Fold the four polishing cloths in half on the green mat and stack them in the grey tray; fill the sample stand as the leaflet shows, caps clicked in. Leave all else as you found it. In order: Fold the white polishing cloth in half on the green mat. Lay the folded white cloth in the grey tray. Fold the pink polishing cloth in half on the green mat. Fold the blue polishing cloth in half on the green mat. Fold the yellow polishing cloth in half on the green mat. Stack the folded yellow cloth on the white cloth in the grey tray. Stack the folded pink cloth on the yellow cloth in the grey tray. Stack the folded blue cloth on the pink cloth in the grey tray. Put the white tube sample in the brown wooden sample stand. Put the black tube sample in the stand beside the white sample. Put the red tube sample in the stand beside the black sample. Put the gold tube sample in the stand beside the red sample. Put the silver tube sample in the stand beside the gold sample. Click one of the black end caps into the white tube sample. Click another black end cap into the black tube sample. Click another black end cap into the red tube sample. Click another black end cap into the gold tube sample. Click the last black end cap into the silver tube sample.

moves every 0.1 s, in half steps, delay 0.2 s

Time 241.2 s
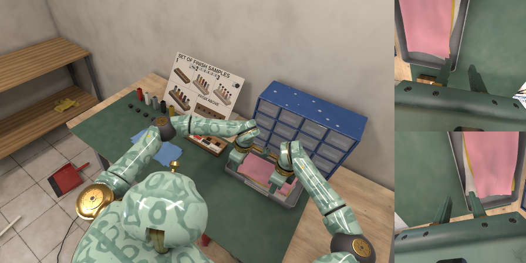C546 R580697364503600503561496579037e599650293 L547698389502600504439504421037e474649392

R500498500
B500502500
B500508500
B500517500
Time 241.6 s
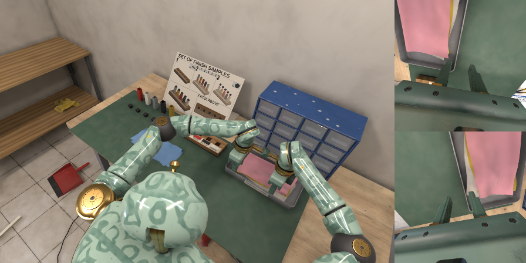C546 R580697364502600502561497579037e598650293 L547698389502600503439503421037e474649392

L497498502 B500526500
B500534500
B500541500
B500548499
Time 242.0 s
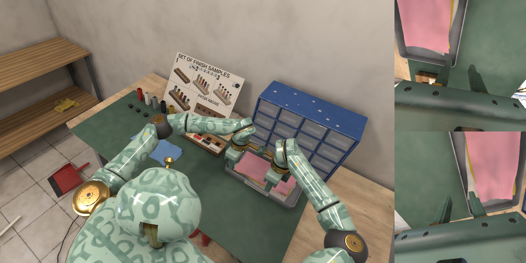C546 R574697368502600502561497579037e591650299 L541698393502600503439503421037e467649397

B500554499
B500559500
B500564500
B500567500
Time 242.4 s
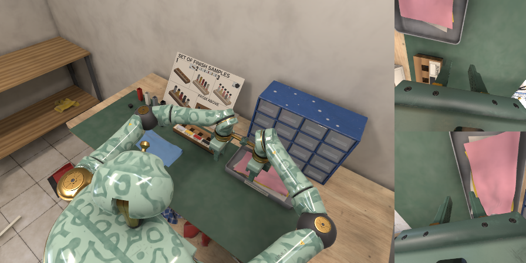C546 R557697380502600502561497579037e573650312 L525698405502600503439503421037e449649410

B500569499
B499569500
B499569500
B500568500
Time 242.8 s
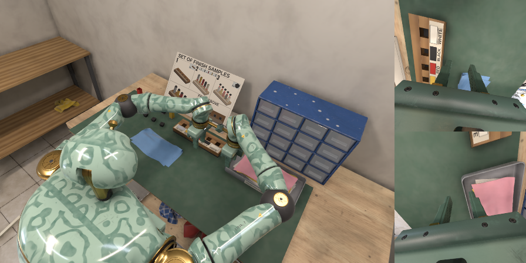C546 R535697397502600502561497579037e550650329 L502698422502600503439503421037e427649427

B500565499
B500561499
B500557500
B500552500
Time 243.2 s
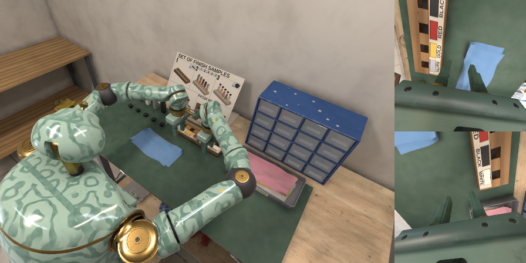C546 R512697414502600502561497579037e528650345 L480698439502600503439503421037e405649443

B500545500
B500538500
B500530500
B500522500
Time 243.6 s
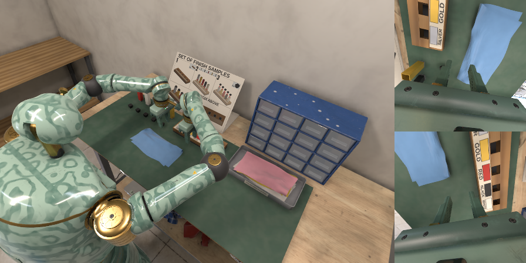C546 R496697426503600502561497579037e513650356 L463698451502600503439503421037e389649455

B500513500
hold
hold
hold
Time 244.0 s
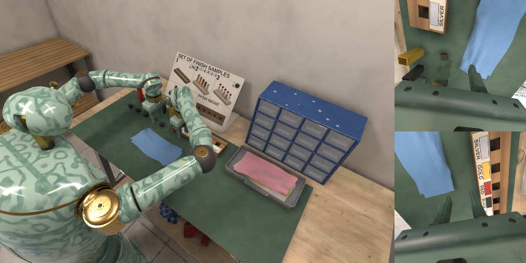C546 R489697431503600502561497579037e508650360 L457698456502600503439503421037e384649459

hold
hold
R493504500 L493504500
R486512497 L488512500
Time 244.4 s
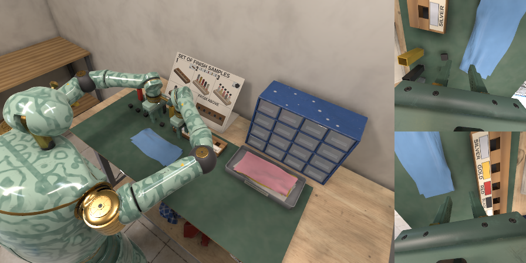C546 R490697430502600502561497579037e508650360 L457698455502600503439503421037e385649458

R478522495498500501500 L478522502498500501500
R474530495497500502500 L472530503497500502500
R469538495497500502500 L471538502497500502500
R472542496 L473542502497498502500
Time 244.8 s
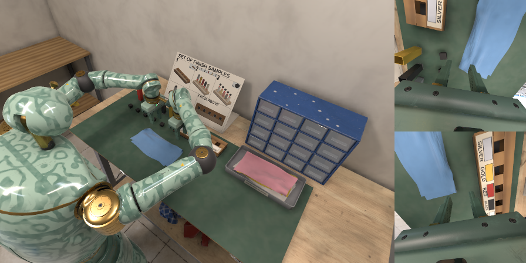C546 R487701430502600502561498579037e508652361 L454701456501600502439503421037e381652461

R476546496499500503500 L477546500
R479548496 L479548501498500501500
R485546498498500501500 L487546501
R492542498 L491544501
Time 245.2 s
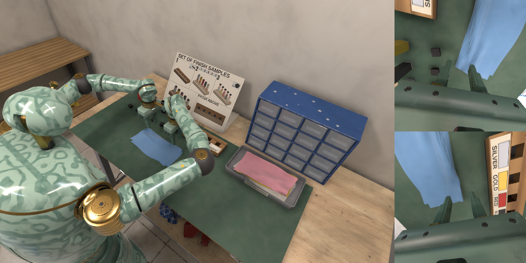C546 R481710429500600500561500579037e508658362 L449711456500600500439500421037e377658464

R497534499 L497532499
R499522498 L499522498
R499510498 L499510498
hold
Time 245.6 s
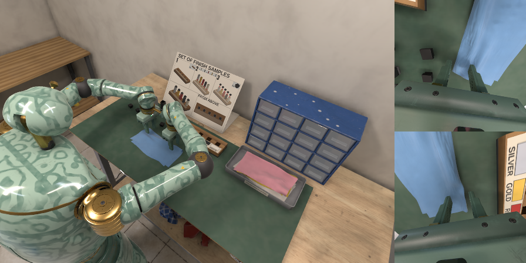C546 R480718429500600499561500579037e507663363 L447719456500600500439500421037e376662464

hold
hold
R499500498 L500500500
R499504498 L500502500
R500506500 L499506498
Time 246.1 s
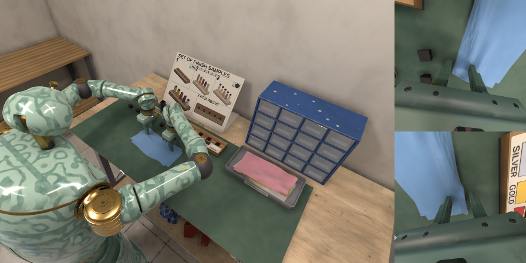C546 R480719429500600500561500579037e507663363 L447720456500600500439500421037e376662464

R500506500 L499506498
R499506498 L500506500
R499506498 L500506500
R499508498 L500506500
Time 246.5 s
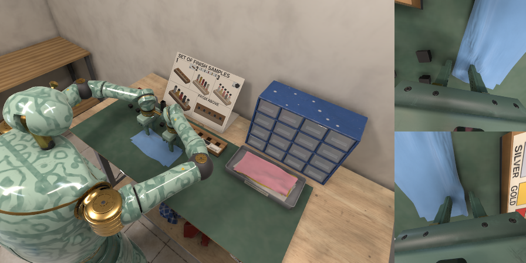C546 R480720429500600500561500579037e507664363 L447721456500600500439500421037e376663464

hold
R499508498500500500495 L499506498500500500496
hold
R499506498500500500495 L499506498502500499495
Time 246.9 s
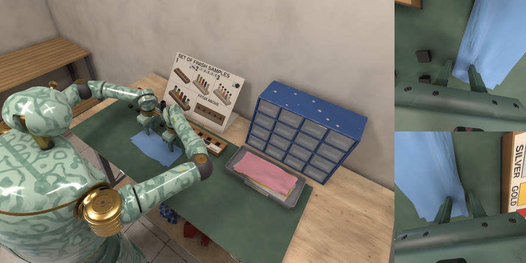C546 R479721429500600500561500579032e507664362 L447721456500600499439499421033e376663464

L498506497
R499506498502500499495 L498506497500500500495
R498506497
R499506498500500500496 L498506497500500500495
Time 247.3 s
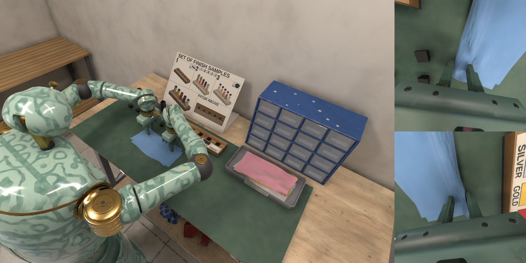C546 R479720429500600500561500579022e507664362 L447721455500600500439500421023e376663464

R498506497 L497506495
R499506498499500498495 L495506496500500500495
R498506497
R499506498500500500495 L495506496500500500495
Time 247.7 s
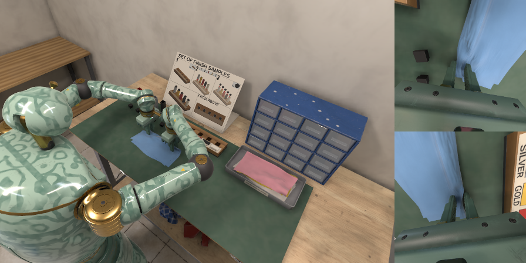C546 R479720428500600500561500579014e507664362 L446721455500600500439500421014e375663464

R498506497 L494506494
R500506496502500499495 L493506493498500501495
R497506495 L492506491498500501495
L492508491
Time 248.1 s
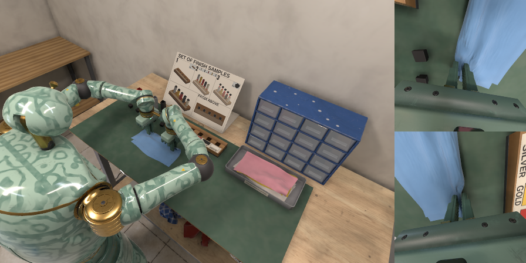C546 R478720428500600500561500580002e508664362 L446721455501600501439501421006e375663464

hold
L494506494
hold
hold
hold
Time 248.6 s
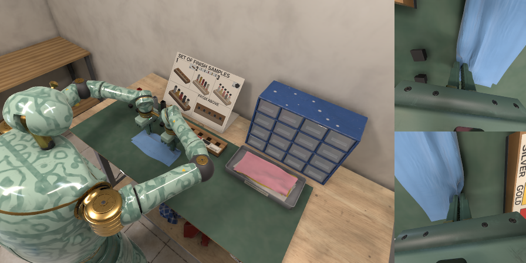C546 R478720428500600501561499579002e508664361 L446721454501600501439502421006e374663465

R497498495 L494498494
R496490493 L493490493497498502500
R495474491498502501500 L493474493
R493458493 L493460493497500502500
R494448494498500501500 L495450491
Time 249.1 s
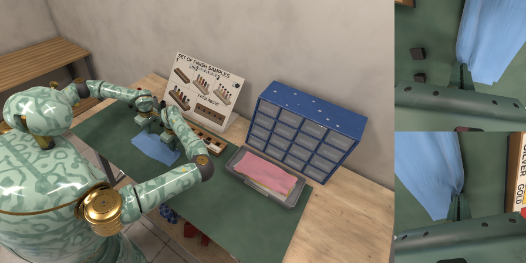C546 R478718427500600500561500579002e508663361 L445719453500600500439500421002e374662465

R495446496 L496446493
R496444498 L497446495
R499444498502500499500 L498444497
R502444499 L501444497502500499500
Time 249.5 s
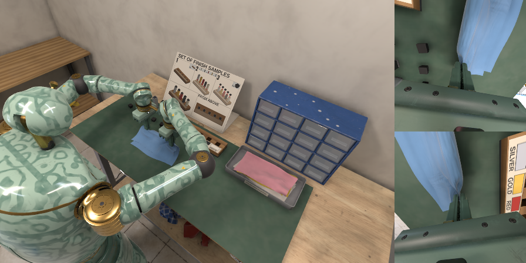C546 R477707426500600499561501579002e508656361 L444708452500600499439499421002e374655465

R503444501502500499500 L502444496503500498500
R504442502502500496500 L502446496
R504444500 L502446496503500498500
R509446499503500498500 L508446498
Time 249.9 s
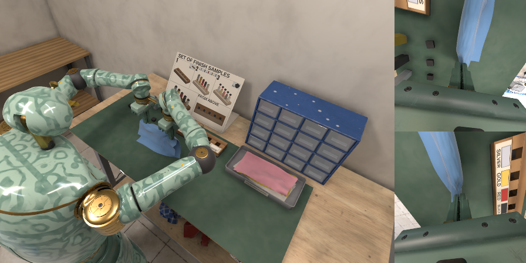C546 R477696426501600501561498579002e507649361 L445696452501600501439501421002e374648464

R514450501503500498500 L512448497503500498500
R520452502503500498500 L519454500503500498500
R522458501503500498500 L522460501503500498500
R519468500 L520468502
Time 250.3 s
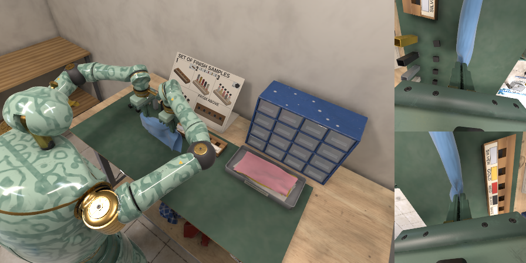C546 R480685426503600503561496579002e507643359 L447686451502600503439504421002e376642461

R513478499502500499500 L514478501502500499500
L507490500502500499500
hold
hold
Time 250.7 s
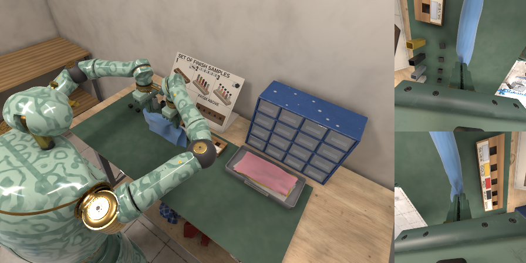C546 R483680426504600505561494579002e507640358 L451681452503600504439505421002e379638459

hold
hold
R500498500
hold
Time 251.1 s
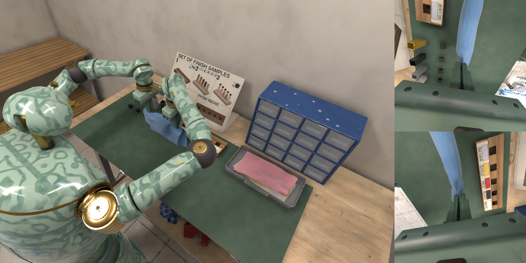C546 R483680426504600504561494579002e507640358 L451681452503600504439505421002e379638459

hold
hold
hold
hold
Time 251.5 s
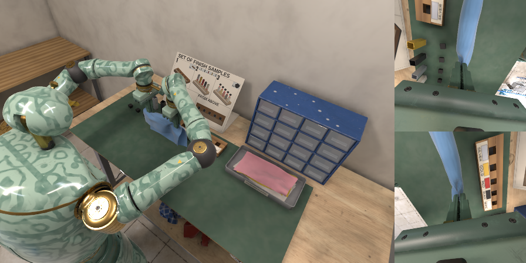C546 R483680427504600504561494579002e507640358 L451681452503600504439505421002e379638459

hold
hold
hold
B500499500
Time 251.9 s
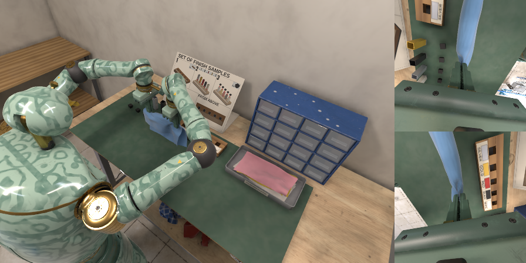C546 R483680427504600504561494579002e507640358 L451681452503600504439505421002e379638459

B500495500
L499498498 B500489500
B500481500
B500473499
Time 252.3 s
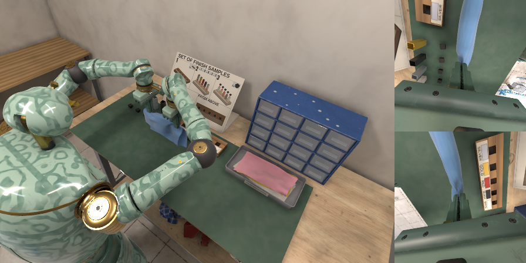C546 R485680426504600504561494579002e508640357 L452681451503600504439505421002e380638458

B500466499
B500460499
B501454499
B501448499
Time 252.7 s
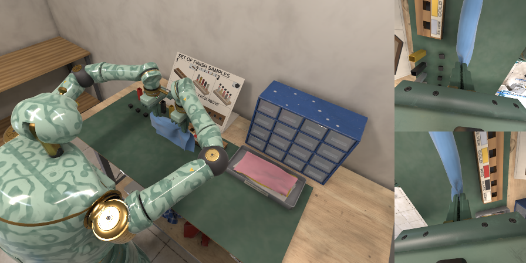C546 R496680417504600504561494579002e519640348 L463681443503600504439505421002e391638450

B500444499
B500440499
B500437499
B500435499
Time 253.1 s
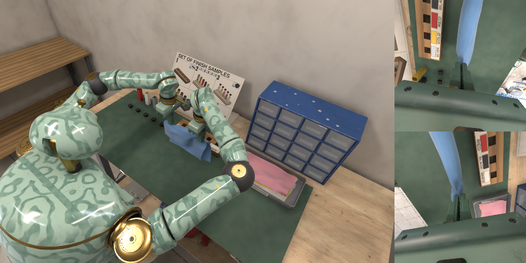C546 R514680403504600504561494579002e537640334 L482681429503600504439505421002e410638436

B500434499
B501434499
B501434499
B500436499
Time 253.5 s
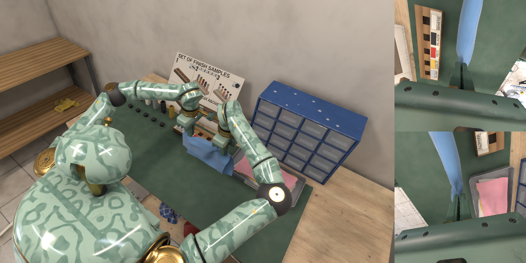C546 R537680387504600504562494579002e559640318 L504681412503600504439505421002e432638420

B500438499
B500441499
B500445499
B500450499
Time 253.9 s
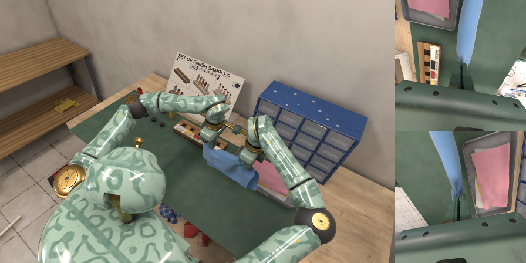C546 R558680371504600504562494578002e580640302 L525681396503600504438505421002e453638404

B501455499
B501462499
B500468499
B500475500
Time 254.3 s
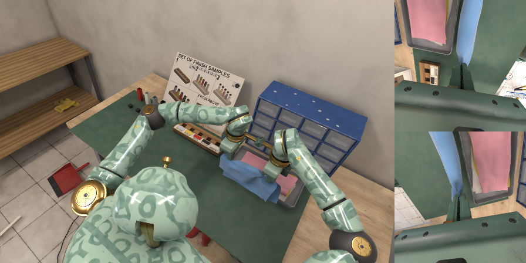C546 R573680359504600505562494578002e595640290 L541681385503600504438505422002e469638393

B500483500
B500491500
hold
hold
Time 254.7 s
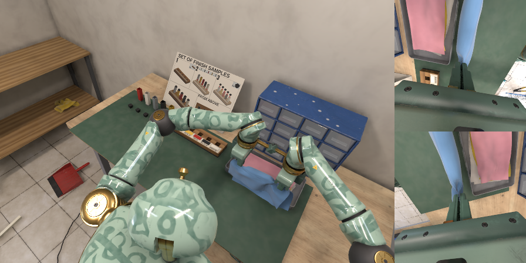C546 R580680354503600505562494578002e602640285 L547681380503600504438505422002e475638388

hold
hold
hold
hold
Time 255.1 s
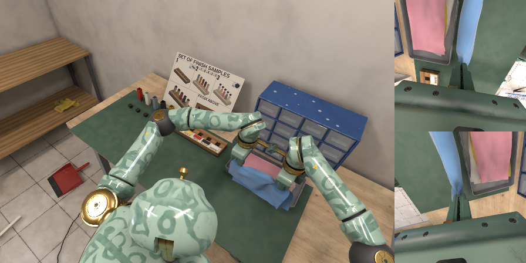C546 R579680354504600504562494578002e602640285 L547681380503600504438505422002e475638388

hold
hold
hold
hold
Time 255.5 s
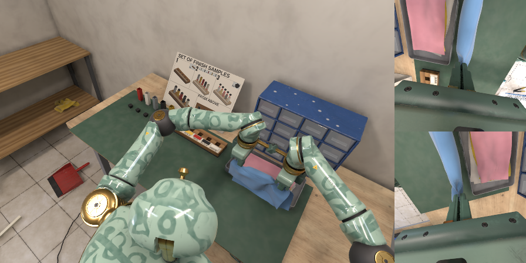C546 R579680354504600504562494578002e602640285 L547681380503600504438505422002e475638388

hold
hold
hold
hold
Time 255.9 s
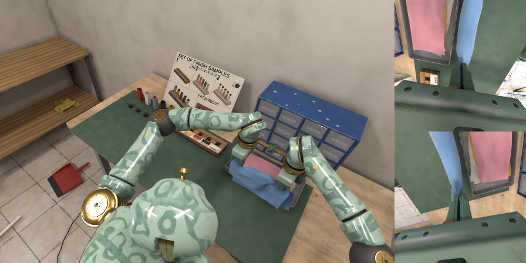C546 R579680354504600504562494578002e602640285 L547681380503600504438505422002e475638388

hold
R501498502 L501498502
R504498507 L504498507
R505498509 L505498509
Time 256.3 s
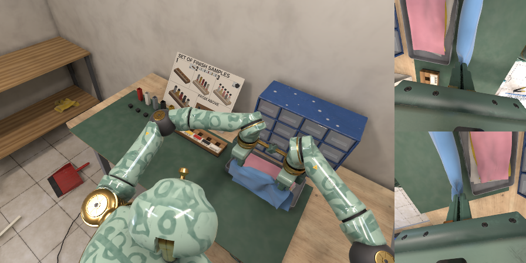C546 R579680354504600504562494578002e602640285 L547681380503600504438505422002e475638388

R505498511 L505498509502500499500
R505498511502500499500 L506498510
R507496512 L506498513
R510498513502498499500 L507498515502498499500
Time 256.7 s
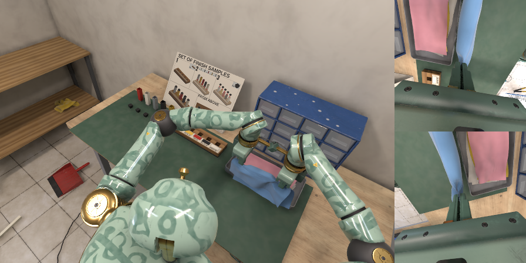C546 R581680357504600505562494578002e601639287 L548681382504600505438506422002e476638388

R509498515 L509498515
R509498518502500499500 L511498519
R511498522502500499500 L513498520502500499500
R514498522 L513500520503500498500
